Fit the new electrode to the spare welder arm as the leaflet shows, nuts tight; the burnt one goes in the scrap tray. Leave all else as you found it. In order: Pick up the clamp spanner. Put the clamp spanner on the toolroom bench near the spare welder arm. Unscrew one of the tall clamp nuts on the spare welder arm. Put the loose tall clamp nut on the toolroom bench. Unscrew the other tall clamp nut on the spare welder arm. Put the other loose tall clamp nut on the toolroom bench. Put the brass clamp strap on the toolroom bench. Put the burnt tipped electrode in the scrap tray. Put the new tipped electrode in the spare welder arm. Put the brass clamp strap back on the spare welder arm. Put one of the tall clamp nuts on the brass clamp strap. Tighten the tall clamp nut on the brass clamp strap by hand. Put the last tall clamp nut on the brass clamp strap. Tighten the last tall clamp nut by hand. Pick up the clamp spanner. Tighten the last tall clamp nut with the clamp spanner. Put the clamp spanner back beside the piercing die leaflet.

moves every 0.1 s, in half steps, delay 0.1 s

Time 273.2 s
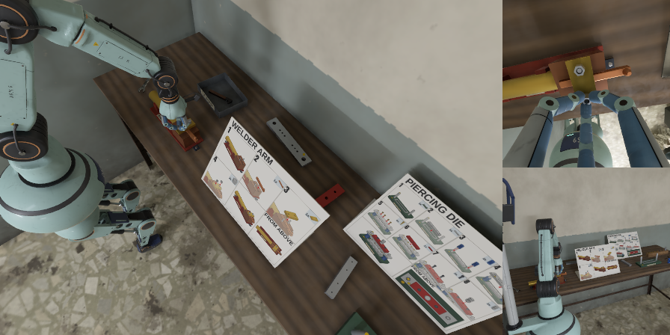C561 R443703412500600500475500403008t500489647i511507646m490506646e382583389

R503498501500588500500
R503498501500540500500
hold
hold
Rt499507497i493493496m509493495
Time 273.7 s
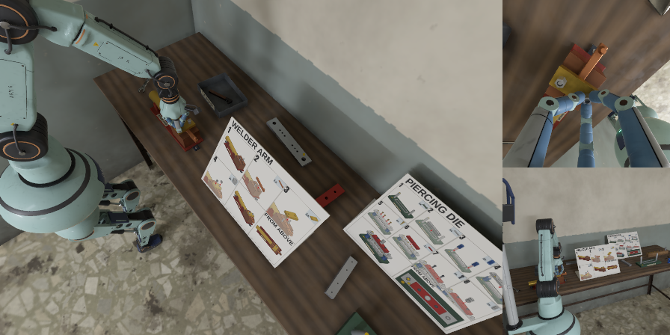C561 R443703412500600501431500428009t500489647i512507647m490506647e382583389

Rt500502499i498498499m503498499
Rt500499500i501501500m499501500
Rt500497500i503502500m497502500
R500500500t500494499i504502499m496502499
Rt500493499i505502499m495502499
Rt500496500i502501500m497501500
hold
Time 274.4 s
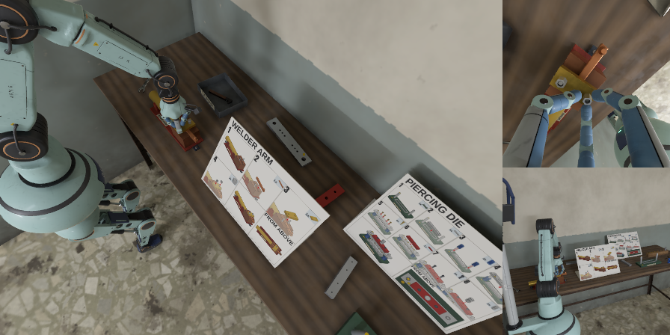C561 R443703412500600501431500427020t500482646i516510646m485509646e382583389

R500500500500488500500
R500500500500446500500i499499500
R500500500500406500500
R500500500500388500500
R500500500500384500500
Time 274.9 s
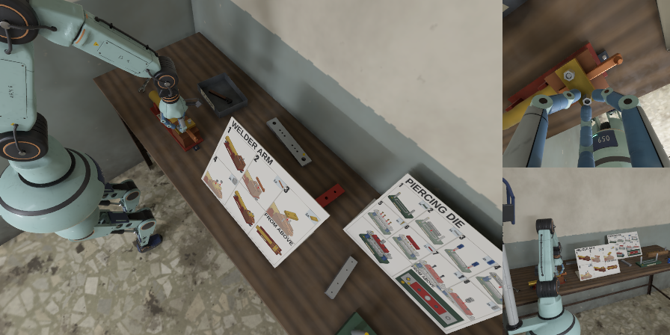C561 R443703412500600500483500402021t500482647i516509646m484509647e382583389

R500500500500382500500
R500500500501382502500
R500500500501382502500
R500500500502384499500
R500500500502384499500
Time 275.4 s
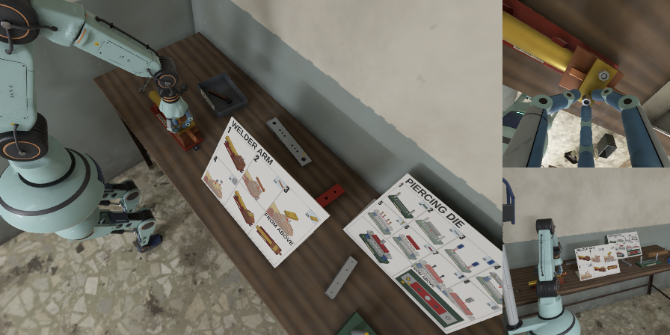C561 R443703413500600500580500440020t500482647i516509646m484509647e382583390

R500500500500384500500
R500500500501382502500
R500500500501384502500
R500500500500384500500
R500500500500384500500
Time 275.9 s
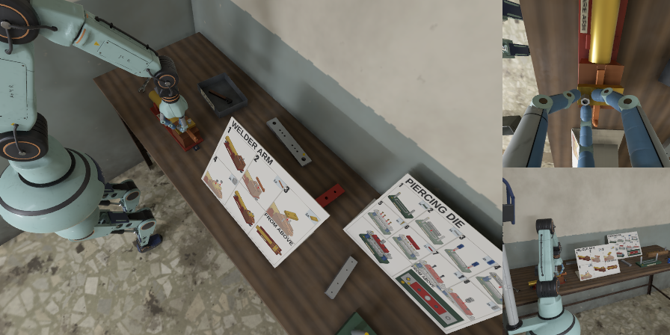C561 R443703413500600500590500543020t500482647i516509646m484509647e382583390

R500500500500384500500
R500500500501384502500
R500500500501382502500
R500500500502384499500
R500500500502384499500
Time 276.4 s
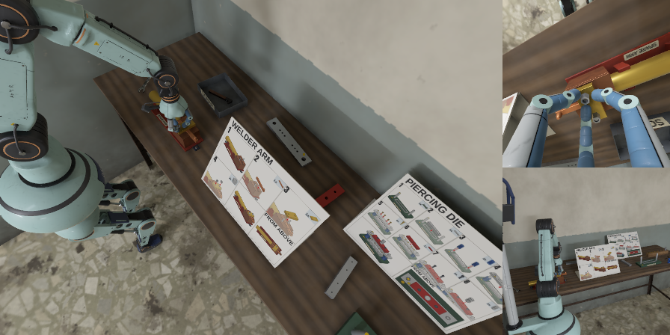C561 R443703413500600500503500600020t500482647i516509646m484509647e382583390

R500500500500384500500
R500500500500384500500
R500500500500386500500
R500500500500384500500
R500500500500394500500
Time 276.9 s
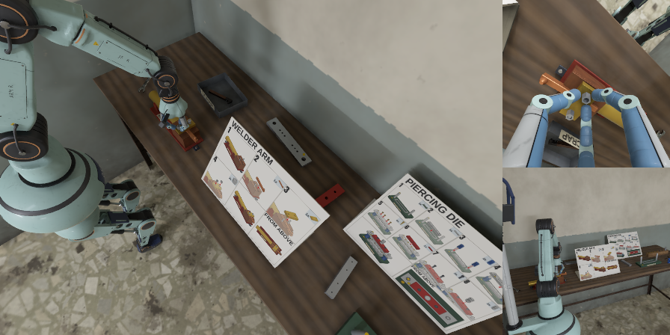C561 R443703413500600500419500559020t500482647i516509646m484509647e382583389

R500500500500436500500
hold
hold
R500500500500500500500t500502500m501499500
Rt500506500i496498500m505497500
hold
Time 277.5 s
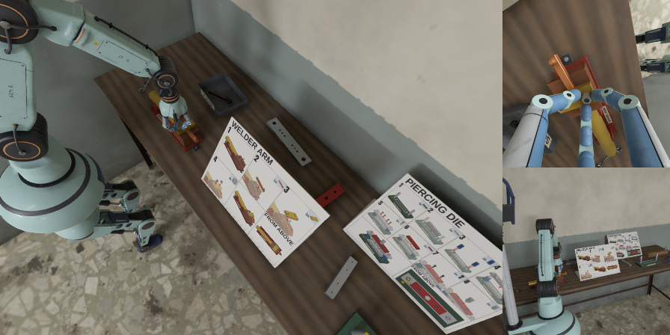C561 R443703413500600500403500523020t500482647i516509646m484509647e382583390

Rt500506500i496498500m505497500
Ri498499500m505497500
Rt500500499i501500500m505497500
Rt500503499i498499499m502499499
Rt500507497i493496497m506497496
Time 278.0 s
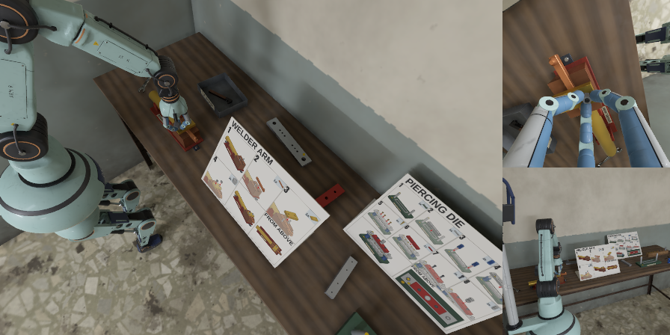C561 R443703413500600500403500523011t500487647i513508647m490505648e382583390

Rt500510496i489494495m509495494
R499500498500530500500i490494495
R500500500500578500500
R500500500500606500500
R498500501500616500500t500509495i490494494m510494494
R498500501500618500500t500510495i489493494m511494493
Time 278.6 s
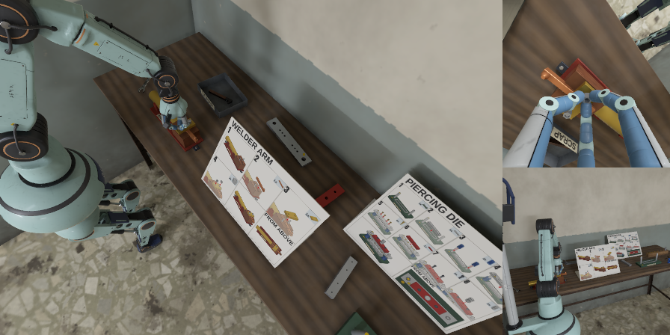C561 R443703412500600500432500573008t500488647i512507647m491505647e382583389

R498500501500616500500t500512494i488493493m512493492
R498500501500616500500
R498500501498618501500
R499500503498616501500m512494493
R499500503500616500500
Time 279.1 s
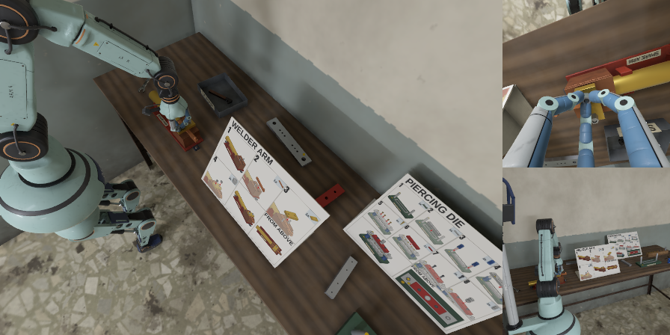C561 R443703412500600499534501594008t500488647i511507646m490505646e382583390

R499500503500616500500
R499500504500618500500
R499500504500616500500
R499498504499616498500
R499498504499616498500
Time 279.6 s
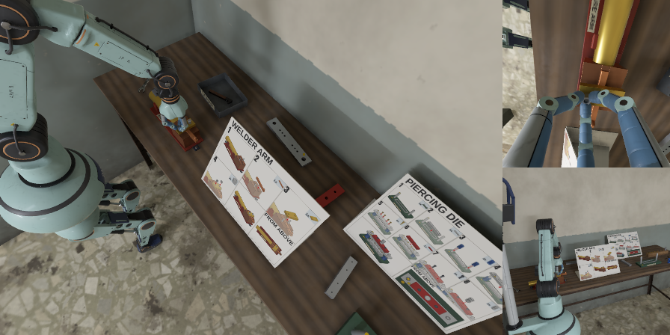C561 R443703412499600500597501524008t500488647i511507646m490505647e382583390

R501500504500616500500
R501500504500618500500i491492494m514493492
R501500504499618498500
R503500503499616498500
R503498503500616500500
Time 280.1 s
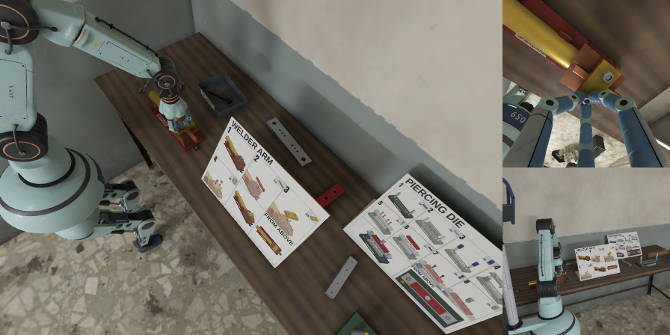C561 R443703412500600500558500418008t500489647i511507646m490506647e382583390

R503500503500616500500
R503500501499616498500
R503498501499618498500
R503500501499616498500
R503500501500588500500
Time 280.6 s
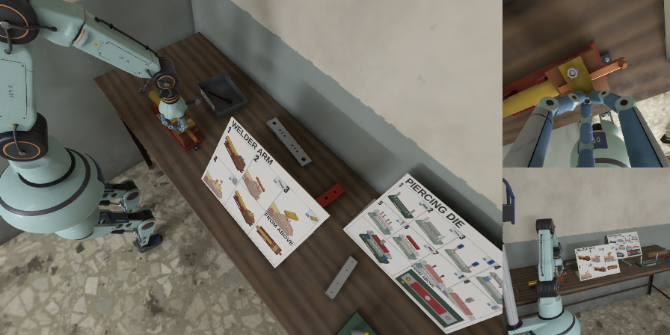C561 R443703412500600500455500411008t500489647i511507646m490506647e382583389

R502498499500540500500
R502500499500510500500
hold
Rt500509495m512492492
Rt500505498i495496498m506496497
Rt500499500i501500500m500501500
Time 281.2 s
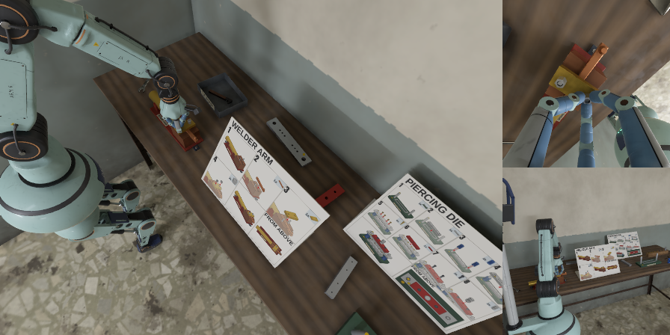C561 R443703413500600501431500428008t500489647i512507646m490506647e382583389

Rt500498500i502501500m498501500
Rt500496500i504502500m497502500
R500500500t500493500i505503500m495503500
Rt500495500i503502500m495503499
Ri501500500m497501500
hold
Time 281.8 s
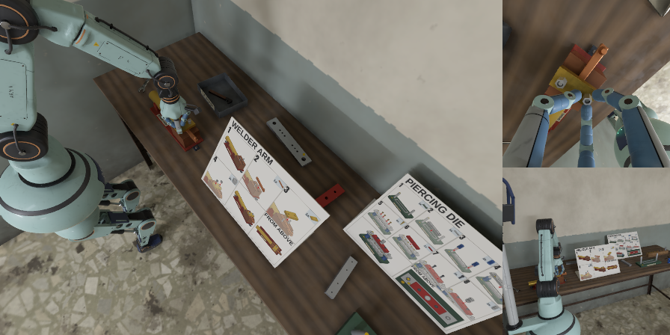C561 R443703412500600501431500427021t500482647i517510646m485509646e382583389

R500500500500470500500
R500500500500422500500
R500500500500394500500
R500500500500386500500
R500500500500384500500
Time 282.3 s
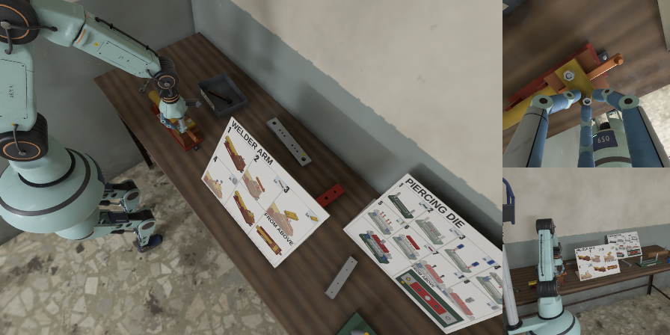C561 R443703412500600500473500404021t500482647i516510646m484509647e382583389

R500500500500384500500
R500500500501384502500
R500500500501384502500
R500500500503384501500
R500500500502382499500
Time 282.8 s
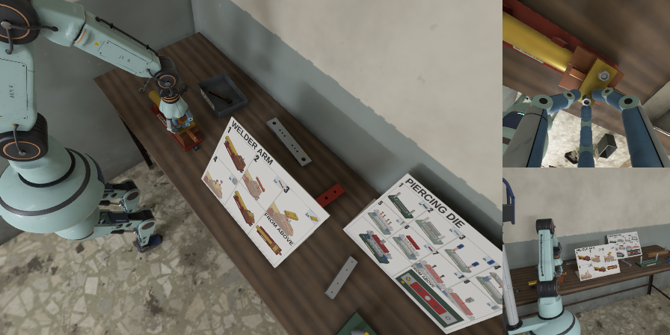C561 R443703413500600500580500439021t500482647i516510646m484509647e382583390

R500500500500382500500
R500500500500384500500
R500500500501386502500
R500500500501382502500
R500500500500384500500
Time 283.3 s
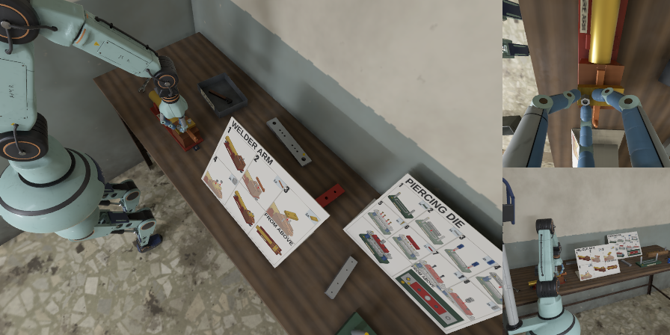C561 R443703413500600500590500543021t500482647i516510646m484509647e382583390

R500500500502384499500
R500500500502384499500
R500500500500384500500
R500500500500382500500
R500500500500382500500
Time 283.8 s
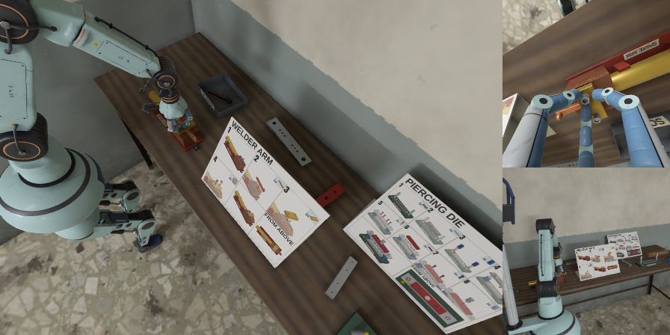C561 R443703413500600500504500600021t500482647i516510646m484509647e382583390

R500500500500382500500
R500500500500384500500
R500500500500384500500
R500500500500384500500
R500500500500414500500
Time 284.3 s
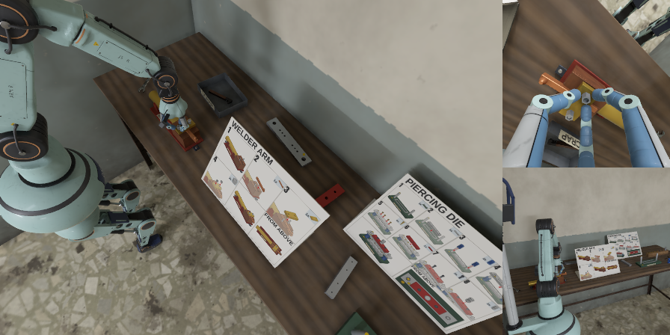C561 R443703413500600500419500558021t500482647i516510646m484509647e382583390

R500500500500462500500
hold
hold
Rt500506500i496498500m505497500
hold
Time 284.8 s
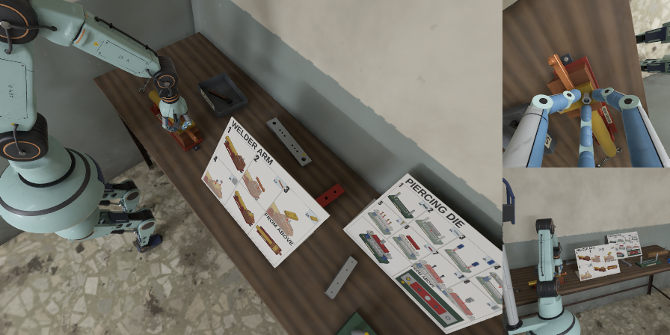C561 R443703413500600500403500523021t500482647i516510646m484509647e382583390

Rt500506500i496497500m505497500
Rt500504500i496497500m505497500
Rt500500499i500499500m505497500
R500500500t500500499m506497499
Rt500506497i495497497m505497497
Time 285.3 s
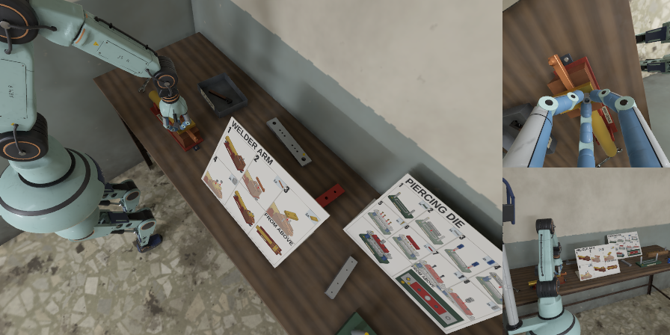C561 R443703413501600500403501523011t500486647i513508647m490505648e382583390

Rt500510496i490494495m508495494
R499500498500510500500i489494495m508495494
R500500500500552500500
R500500500500594500500
R500500500500614500500t500509496m509494494
R500500500500616500500t500510496i489494494m511494494
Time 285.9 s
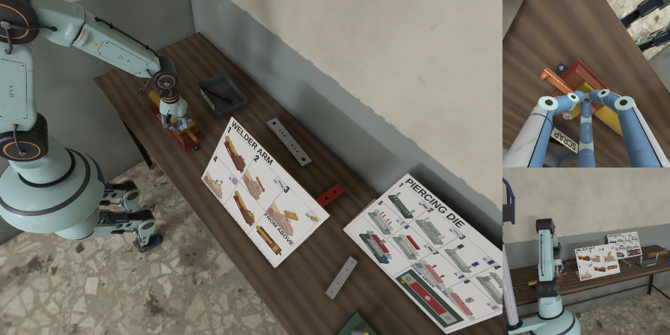C561 R443703412500600500424500566008t500488647i512507647m491505647e382583390

R498500501500616500500t500511495i488493493m512493493
R498500501500616500500i487493493
R498500501500616500500i488493493m512493492
R499500503498616501500
R499500503498616501500m513493492
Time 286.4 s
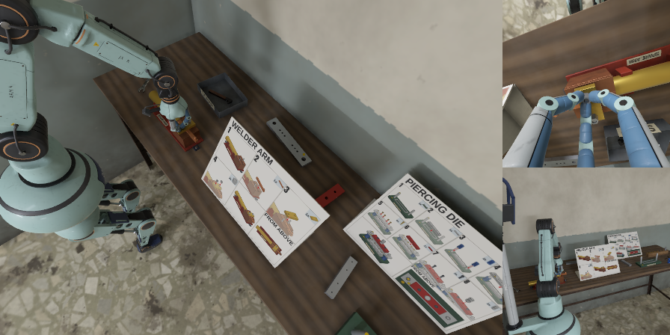C561 R443703412501600500523500597008t500488647i511507646m490505647e382583389

R499500503500616500500
R499500503500616500500
R499500503500618500500
R499500504500616500500
R499500504499616498500
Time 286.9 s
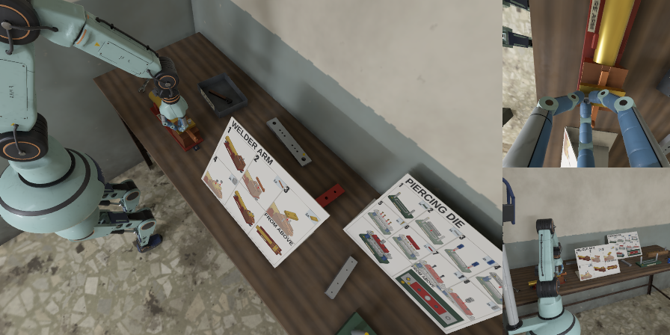C561 R443703412499600499597501525008t500488647i511507646m490505647e382583390

R499500504499618498500
R501500504499618498500i490492494
R501500504500616500500
R501500504500616500500
R503500503499616498500
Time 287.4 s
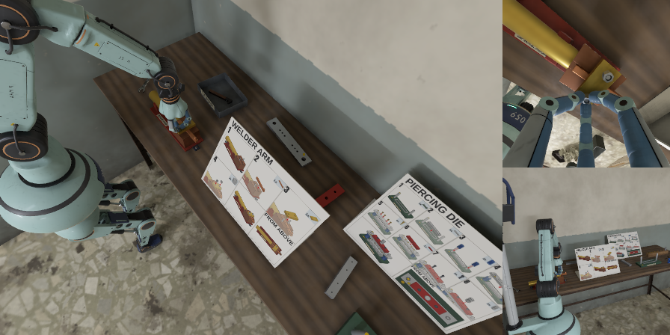C561 R443703412499600500566500425008t500489647i511507646m490505647e382583390

R503500503499616498500
R503500503499618498500
R503500501500618500500
R503500501500616500500
R503500501499606498500
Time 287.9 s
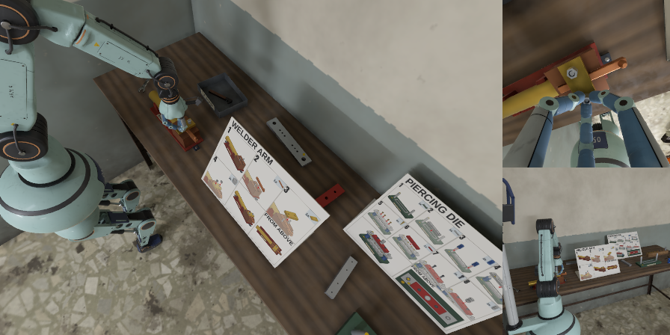C561 R443703412499600500464500407008t500489647i511507646m490506647e382583390

R503500501499564498500
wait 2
R500500500500500500500
Rt500505498i495496497m506496497
Rt500499500i500501500m499500500
Rt500498500i502501500m498501500
R502500499t500496500i503502500m496502500
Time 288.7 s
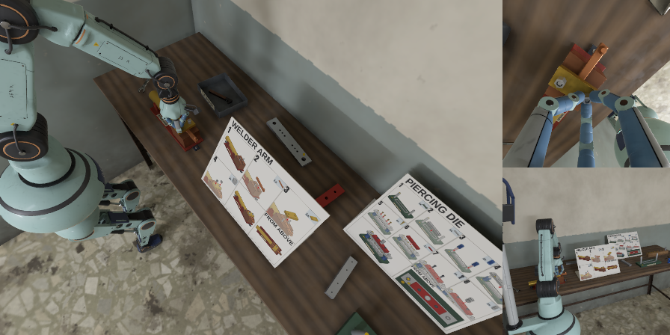C561 R443703412500600500431500428009t500488647i512508647m490506647e382583389

Rt500494500i505502500m494503500
Ri504501500
Ri501500500m497502500
hold
R500500500500470500500
